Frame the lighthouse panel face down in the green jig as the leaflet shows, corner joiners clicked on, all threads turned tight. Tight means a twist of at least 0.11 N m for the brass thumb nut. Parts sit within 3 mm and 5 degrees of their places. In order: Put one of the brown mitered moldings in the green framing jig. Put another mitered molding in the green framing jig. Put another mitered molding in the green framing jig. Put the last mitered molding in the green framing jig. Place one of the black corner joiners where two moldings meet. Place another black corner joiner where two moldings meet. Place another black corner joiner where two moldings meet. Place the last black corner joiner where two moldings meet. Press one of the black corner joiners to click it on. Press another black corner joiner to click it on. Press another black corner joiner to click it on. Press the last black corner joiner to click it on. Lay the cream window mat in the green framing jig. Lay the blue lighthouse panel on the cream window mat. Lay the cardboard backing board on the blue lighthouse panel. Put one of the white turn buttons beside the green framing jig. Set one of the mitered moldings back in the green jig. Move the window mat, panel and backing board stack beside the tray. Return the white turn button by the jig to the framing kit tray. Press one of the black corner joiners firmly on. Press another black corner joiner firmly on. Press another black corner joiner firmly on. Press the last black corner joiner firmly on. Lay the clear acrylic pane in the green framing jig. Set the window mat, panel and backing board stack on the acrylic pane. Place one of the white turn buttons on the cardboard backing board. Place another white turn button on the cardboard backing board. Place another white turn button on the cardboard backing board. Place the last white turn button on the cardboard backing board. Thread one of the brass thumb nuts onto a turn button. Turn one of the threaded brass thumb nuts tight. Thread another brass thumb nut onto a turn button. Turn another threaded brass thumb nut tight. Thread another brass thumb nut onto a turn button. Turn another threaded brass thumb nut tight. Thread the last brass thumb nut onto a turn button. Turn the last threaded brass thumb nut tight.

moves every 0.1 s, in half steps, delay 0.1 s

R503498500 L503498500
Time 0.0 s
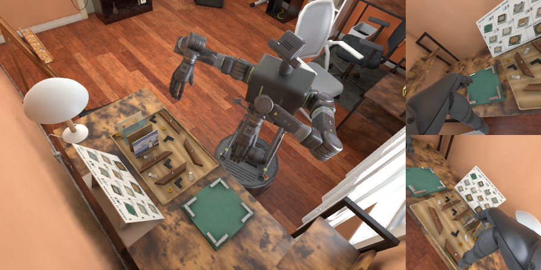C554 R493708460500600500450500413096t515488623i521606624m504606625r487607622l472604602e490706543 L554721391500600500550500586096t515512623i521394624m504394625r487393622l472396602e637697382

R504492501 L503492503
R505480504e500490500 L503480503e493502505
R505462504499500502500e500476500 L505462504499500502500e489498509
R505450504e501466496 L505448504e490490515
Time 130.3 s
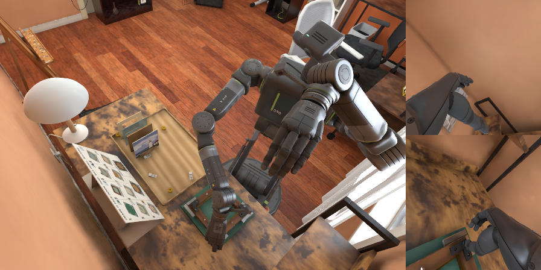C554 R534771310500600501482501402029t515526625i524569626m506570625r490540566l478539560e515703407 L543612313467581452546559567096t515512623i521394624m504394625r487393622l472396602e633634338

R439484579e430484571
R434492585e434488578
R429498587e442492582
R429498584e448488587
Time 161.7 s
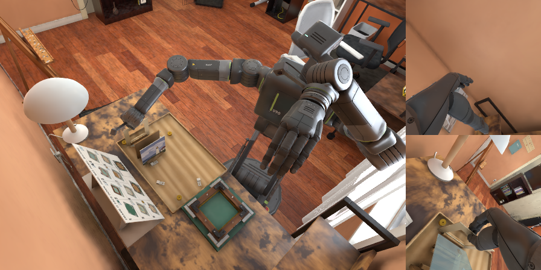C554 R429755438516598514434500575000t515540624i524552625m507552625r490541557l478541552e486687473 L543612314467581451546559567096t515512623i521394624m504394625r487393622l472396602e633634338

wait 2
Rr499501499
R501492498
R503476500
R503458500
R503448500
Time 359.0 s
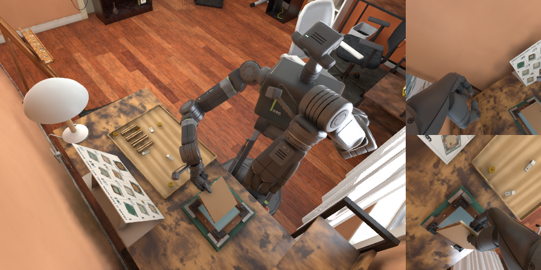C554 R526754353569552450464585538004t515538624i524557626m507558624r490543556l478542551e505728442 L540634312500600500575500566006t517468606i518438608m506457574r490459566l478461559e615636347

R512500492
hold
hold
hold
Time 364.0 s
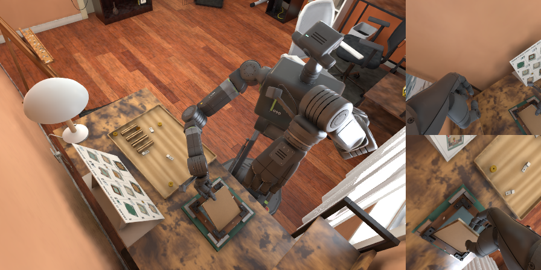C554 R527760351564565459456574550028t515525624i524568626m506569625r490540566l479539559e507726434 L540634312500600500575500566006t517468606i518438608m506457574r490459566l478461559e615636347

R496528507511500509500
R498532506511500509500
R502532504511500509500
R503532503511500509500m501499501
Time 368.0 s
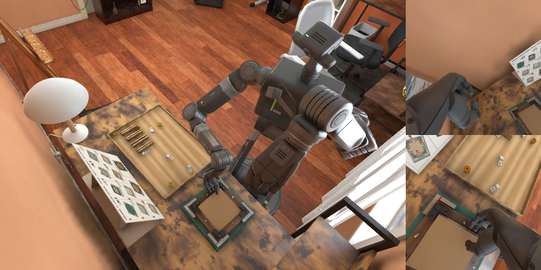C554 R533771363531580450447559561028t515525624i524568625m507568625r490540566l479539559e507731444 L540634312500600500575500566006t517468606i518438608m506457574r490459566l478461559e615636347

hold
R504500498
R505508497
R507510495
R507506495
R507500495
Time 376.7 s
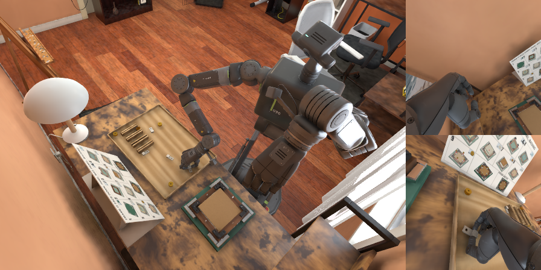C554 R503789402500600500404500472005t517531606i518559608m506543574r490540565l479539559e491710472 L540634312500600500575500566006t517468606i518438608m506457574r490459566l478461559e615636347

Rm500500497r500500497l501501497
Rt500505498i501493497m500500497r500500497l501501498
Rm500500497l500500498
Rm500500497r500500497l500500498
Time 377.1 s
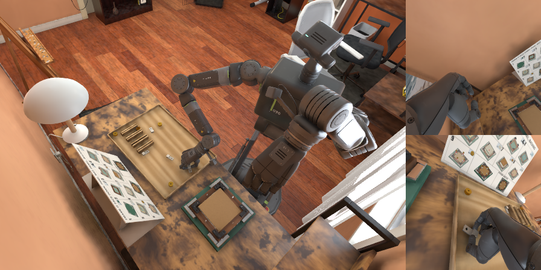C554 R503789402500600500404500472004t518533606i518560608m506543570r490540562l479540556e491710472 L540634312500600500575500566006t517468606i518438608m506457574r490459566l478461559e615636347

Rm500500497l500500498
Rm500500497r500500497l500501498
R503486500e497490497
R503466500m500500497r499501498l500501498e493482502
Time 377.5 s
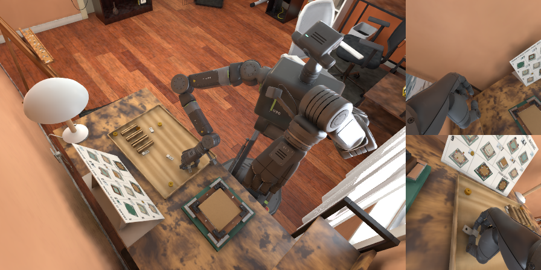C554 R503789402500600500404500472004t518533606i518560608m506544566r491540558l479540553e491709472 L540634312500600500575500566006t517468606i518438608m506457574r490459566l478461559e615636347

R503444500e491474508
R502434501e491472511
R512434486502494501500m500502499r500502499l500501499
R531448461503484503500
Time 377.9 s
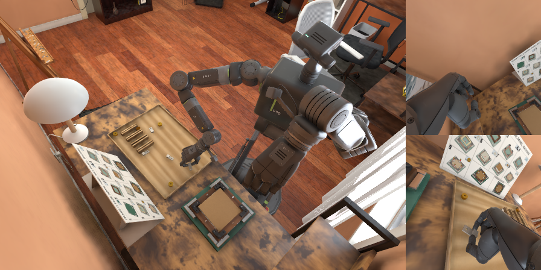C554 R503780401500600500404500472004t518533606i518560608m506544563r490541557l478541551e490705473 L540634312500600500575500566006t517468606i518438608m506457574r490459566l478461559e615636347

R551466438506474502500
R560480425507470504500
R563490422507468504500e510514413
R561492421507466504500e514510411
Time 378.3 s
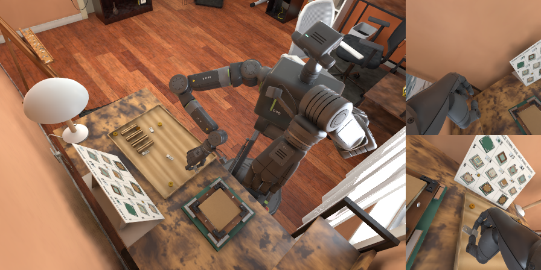C554 R513772389498600504411500455005t518533606i518560608m506545563r490543556l478542551e490707458 L540634312500600500575500566006t517468606i518438608m506457574r490459566l478461559e615636347

R561492424507468504500e517510417
R560496428505468504500e522510421
R547506443503476503500
R532524464502486501500
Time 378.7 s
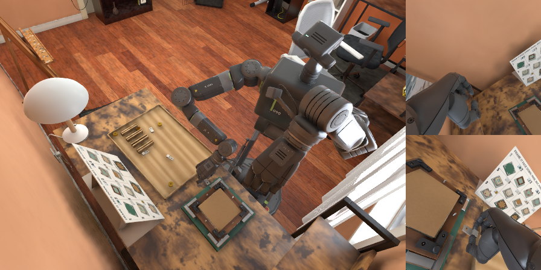C554 R524772374494600508423500437005t518533606i518560608m506545563r490543556l478542551e494709442 L540634312500600500575500566006t517468606i518438608m506457574r490459566l478461559e615636347

R516528485
hold
hold
hold
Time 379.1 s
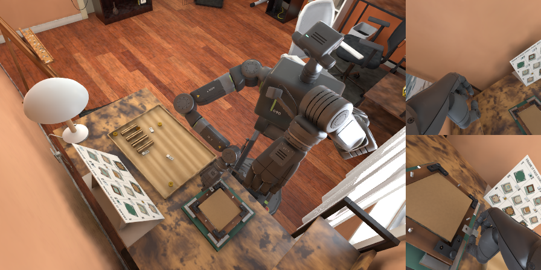C554 R527776371494599508425501434005t518533606i518560608m506545563r490543556l478542551e496711440 L540634312500600500575500566006t517468606i518438608m506457574r490459566l478461559e615636347

R503498500
R503500500
R500508497499498502500
R498514493
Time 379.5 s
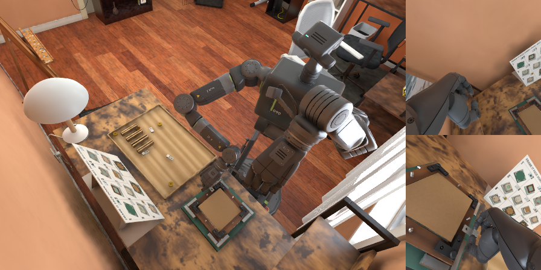C554 R527776371494599508425500434005t518533606i518560608m506545563r490543556l478542551e496711440 L540634312500600500575500566006t517468606i518438608m506457574r490459566l478461559e615636347

R499514492497500500500
R504510493
R505504494
R507500495
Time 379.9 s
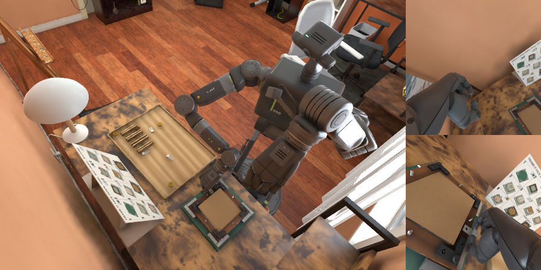C554 R527779369493600507425499434005t518533606i518560608m506545563r490543556l478542551e496713440 L540634312500600500575500566006t517468606i518438608m506457574r490459566l478461559e615636347

R508498494
R508498494
hold
hold
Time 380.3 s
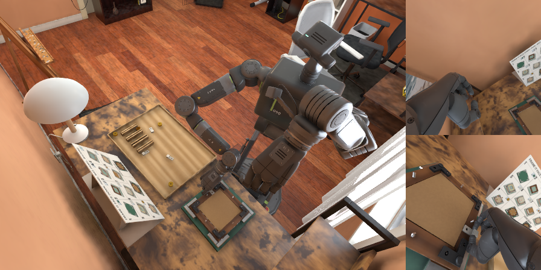C554 R527780368493600506425499434005t517533606i518560608m506545563r490543556l478542551e497713439 L540634312500600500575500566006t517468606i518438608m506457574r490459566l478461559e615636347

hold
R505472497
R511450488e495478485
R524452463498500499500e507482461
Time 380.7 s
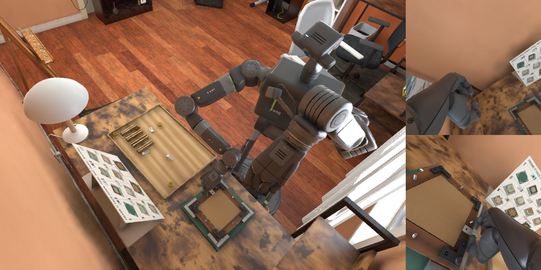C554 R528775367494600506425499434005t518533606i518560608m506545563r490543556l478542551e497712437 L540634312500600500575500566006t517468606i518438608m506457574r490459566l478461559e615636347

R541474438497500497500e527498439
R554490420495502496500e543510426
R558494412495502496500e551512423
R560496409494502495500e556510424
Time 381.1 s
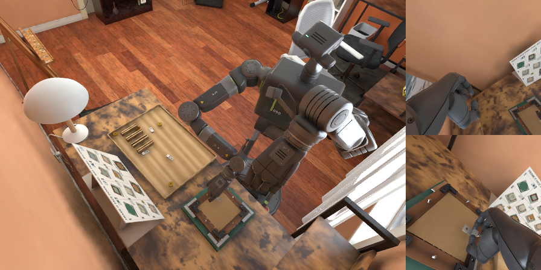C554 R537772352496600504425500434005t518533606i518560608m506545563r490543556l478542551e504712424 L540634312500600500575500566006t517468606i518438608m506457574r490459566l478461559e615636347

R559498411494502495500e560508428
R555498418495502496500e559506435
R549500429495502496500e556504445
R534510452
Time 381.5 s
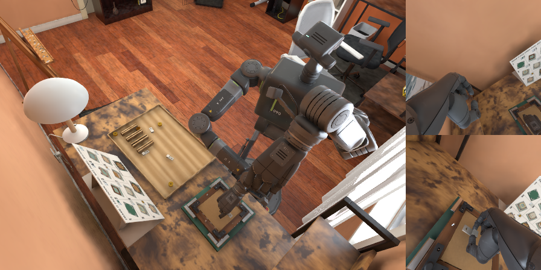C554 R548772335499600501424500435005t518533606i518560608m506545563r490543556l478542551e516714410 L541634312500600500575500566006t517468606i518438608m506457574r490459566l478461559e615636347

R513520479
R503518497
hold
hold
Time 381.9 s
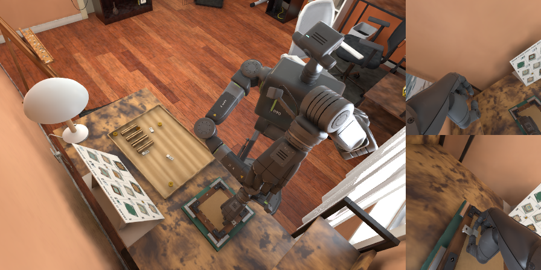C554 R550775332500600501424500435005t518533606i518560608m506545563r490543556l478542551e519715409 L541634312500600500575500566006t517468606i518438608m506457574r490459566l478461559e615636347

hold
hold
R500500503500494503500
R497504503500488506500
R497506503
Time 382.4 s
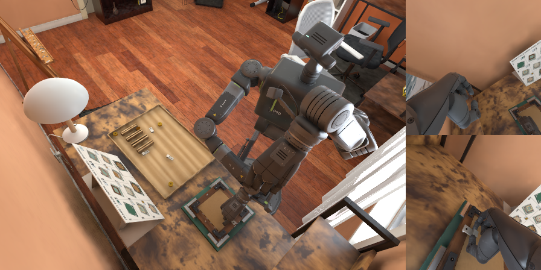C554 R550776332498600501426499433005t518533606i518560608m506545563r490543556l478542551e518715409 L541634312500600500575500566006t517468606i518438608m506457574r490459566l478461559e615636347

R499508502
R502506501502500501500
hold
hold
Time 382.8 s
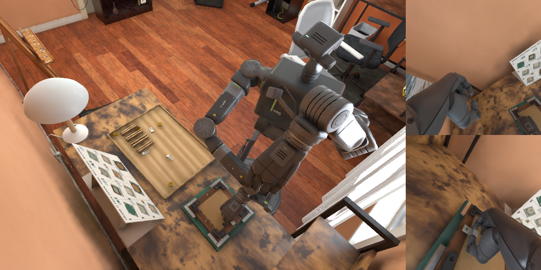C554 R549777332497600501427499431005t518533606i518560608m506545563r490543556l478542551e519715409 L541634312500600500575500566006t517468606i518438608m506457574r490459566l478461559e615636347

hold
R500504503
R500508503
R502512501
R502510501
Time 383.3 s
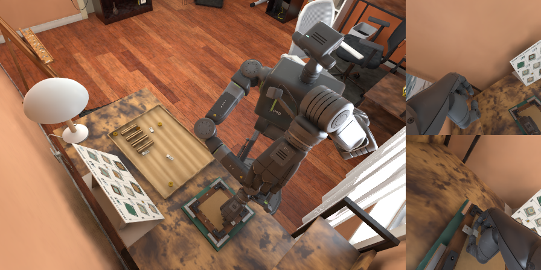C554 R549779332497600501427499431005t518533606i518560608m506545563r490543556l478542551e519716409 L541634312500600500575500566006t517468606i518438608m506457574r490459566l478461559e615636347

R502506501
hold
hold
hold
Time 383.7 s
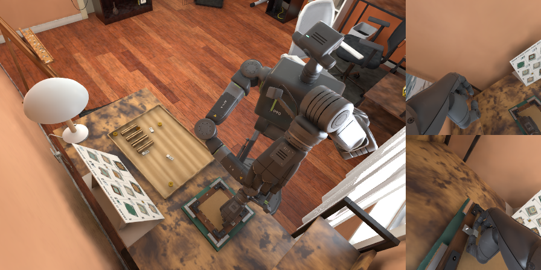C554 R549780332497600501427499431005t518533606i518560608m506545563r490543556l478542551e519717409 L541634312500600500575500566006t517468606i518438608m506457574r490459566l478461559e615636347

hold
hold
hold
R500498503
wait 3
Rt500502499i501496498
Rt499500500i500499500
Rt500499500i500501500
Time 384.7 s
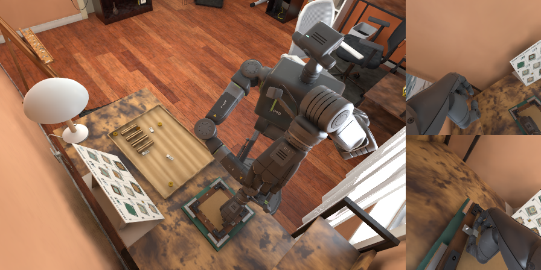C554 R549780333497600501427499431005t518533606i518560608m506545563r490543556l478542551e519717409 L541634312500600500575500566006t517468606i518438608m506457574r490459566l478461559e615636347

Rt500498500i500502500
Rt501497501i500502500
Rt500496501i499503500
Rt500496500i499505499m500499504r500500503l500498503
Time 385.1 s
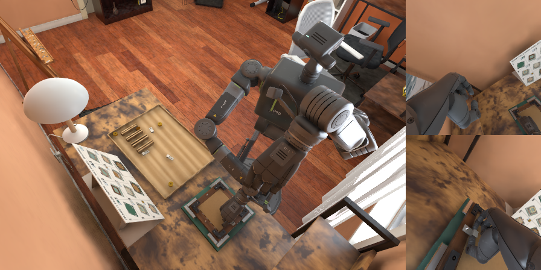C554 R549780333497600501427499431009t518530607i518562609m506545563r490543556l478542551e519717409 L541634312500600500575500566006t517468606i518438608m506457574r490459566l478461559e615636347

Rt499498499m500498507r500499504
Rm500498507r500497505l501498506
Rm500500506r500498505l501500504
Rm500500505r500499505l500500502
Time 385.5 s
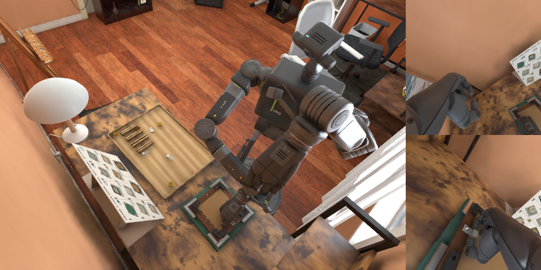C554 R549780333497600501427499431013t517527606i517567608m506543571r490540562l479540556e519717409 L541634312500600500575500566006t517468606i518438608m506457574r490459566l478461559e615636347

Rr500501503l500500502
Rr500500502
hold
Rr500500501l500500501
R500492500
R499462502
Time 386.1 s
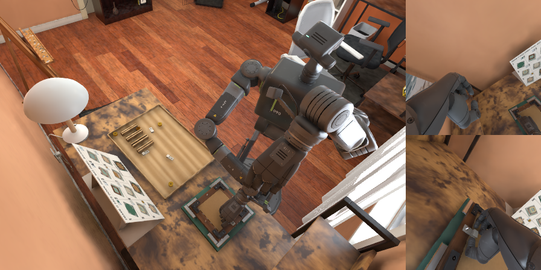C554 R549780333497600501427499431013t517527606i517567608m506543574r490540566l478540558e519717409 L541634312500600500575500566006t517468606i518438608m506457574r490459566l478461559e615636347

R495432509t500499500i500501500e476468500
R474432536500502500500l501499501e453466523
R449454564500504500500e437476551
R432476584501506498500e429488576
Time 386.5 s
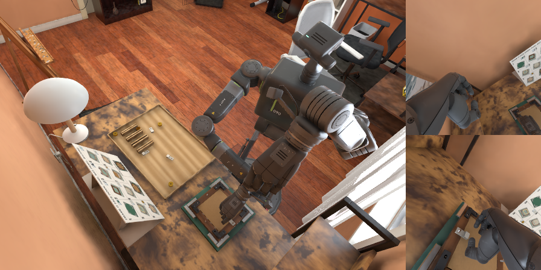C554 R546769337497600501427498432014t517526606i517568608m506543574r490540566l479539559e511711414 L541634312500600500575500566006t517468606i518438608m506457574r490459566l478461559e615636347

R430490590e432492584
R427498593501504498500e435490592
R427500593500506500500e440488596
R428500591500506500500e447484600
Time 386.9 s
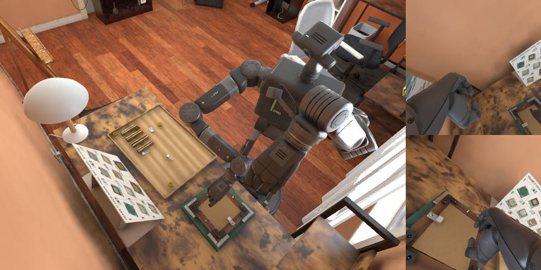C554 R532767354498600501425499434014t517526606i517568608m506543574r490540566l479539560e498709432 L540634312500600500575500566006t517468606i518438608m506457574r490459566l478461559e616636347

R428500591500506500500e453482605
R428498591500506500500e461476609
R428498591e466472611
R428498591501504498500e476468612
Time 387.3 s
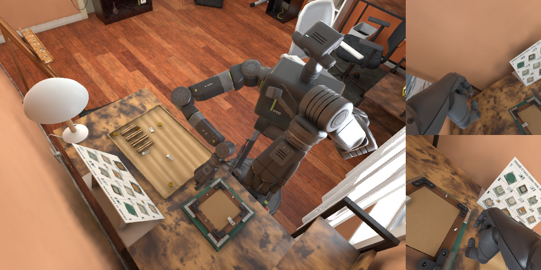C554 R517768373498600500422499438014t517526606i517568608m506543574r490540566l479539560e490705454 L540634312500600500575500566006t517468606i518438608m506457574r490459566l478461559e615636347

R428498591500506500500e484466613
R430498590500506500500
R430498590500506500500
R430496590500506500500
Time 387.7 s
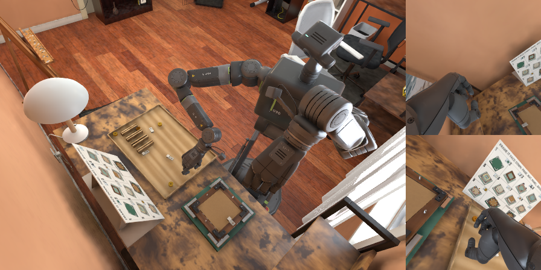C554 R502768391499600501420499440014t517526606i517568608m506543574r490540566l479539560e488698477 L540634312500600500575500566006t517468606i518438608m506457574r490459566l478461559e615636347

R428498591500506500500
R430498590
R431498588500504500500
R428496591500506500500
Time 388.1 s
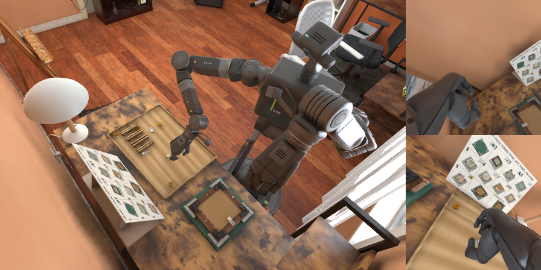C554 R489768407499600500418499443014t517526606i517568608m506543574r490540566l479539560e491691492 L540634312500600500575500566006t517468606i518438608m506457574r490459566l478461559e615636347

R428498591500506500500
R427496590500506500500
R430498590500506500500
R430496590500506500500
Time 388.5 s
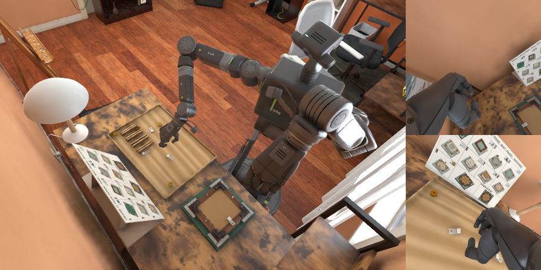C554 R475768425499600501416500446014t517526606i517568608m506543574r490540566l479539560e497682508 L540634312500600500575500566006t517468606i518438608m506457574r490459566l478461559e615636347

R428498591500506500500
R427496590e529472536
R428500589500504500500e526480531
R433514583498506499500
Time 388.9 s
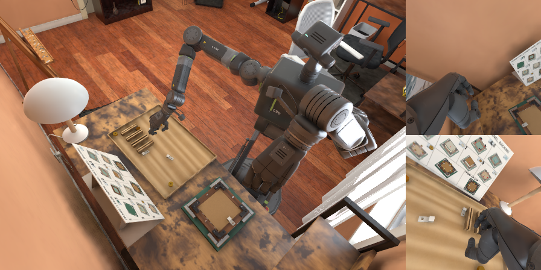C554 R460768443500600501414500449014t517526606i517568608m506543574r490540566l479539560e504675517 L541634312500600500575500566006t517468606i518438608m506457574r490459566l478461559e616636347

R443534575
R466552545500504500500
R487562518
R501544498
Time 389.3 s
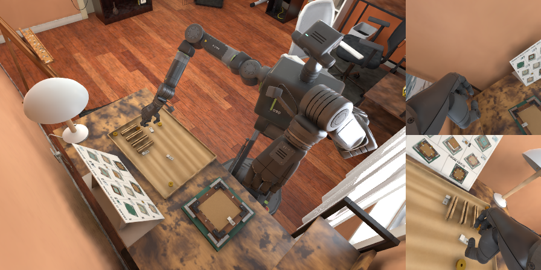C554 R449774458501600500412501452014t517526606i517568608m506543574r490540566l479539560e505674518 L541634312500600500575500566006t517468606i518438608m506457574r490459566l478461559e616636347

hold
R501498498
hold
hold
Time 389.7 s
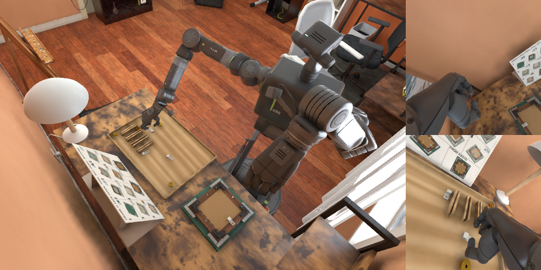C554 R448780458500600500412500452014t517526606i517568608m506543574r490540566l479539560e503677516 L540634312500600500575500566006t517468606i518438608m506457574r490459566l478461559e616636347

hold
hold
R503498497
hold
hold
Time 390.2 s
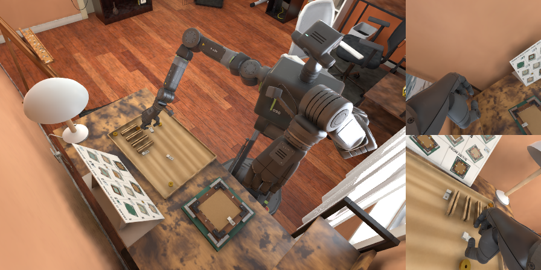C554 R448780458500600500412500452014t517526606i517568608m506543574r490540566l479539560e503677516 L540634312500600500575500566006t517468606i518438608m506457574r490459566l478461559e616636347

hold
R504514501
R504530501
R504538501
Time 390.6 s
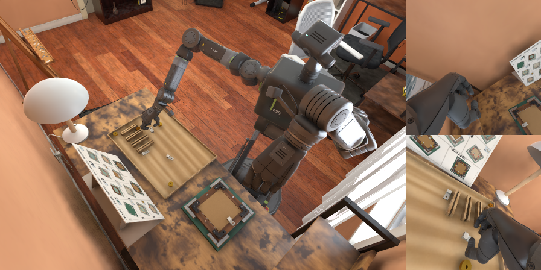C554 R448781458500600500412500452014t517526606i517568608m506543574r490540566l479539560e502677515 L541634312500600500575500566006t517468606i518438608m506457574r490459566l478461559e616636347

R502532501
R503524500
R503516500
hold
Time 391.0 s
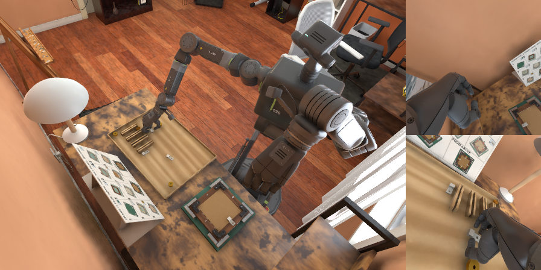C554 R449788458500600500412500452014t517526606i517568608m506543574r490540566l479539560e500681511 L540634312500600500575500566006t517468606i518438608m506457574r490459566l478461559e616636347

hold
hold
Rt500503500i500497500
Rt501505500i501495500
hold
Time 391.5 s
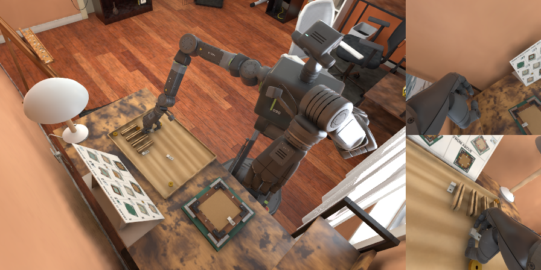C554 R449789458500600500412500452012t517528606i517566608m506543574r490540566l479539560e499681511 L541634312500600500575500566006t517468606i518438608m506457574r490459566l478461559e616636347

Ri500495500
Ri500495500
Rt500501500i501495500
Rt499503500i500497500
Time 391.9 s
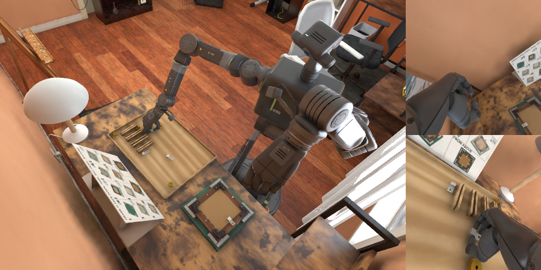C554 R449789458500600500412500452006t518531606i518560608m506543574r490540566l479539560e499681511 L540634312500600500575500566006t517468606i518438608m506457574r490459566l478461559e616636347

Rt500501499i500499499
Rt500503498i500497498m500500498r500500498l500501498
Rt501505497i501494496m500500497r500500497l501500497
Rt501504498i501495497m500500497r500500497l501500497
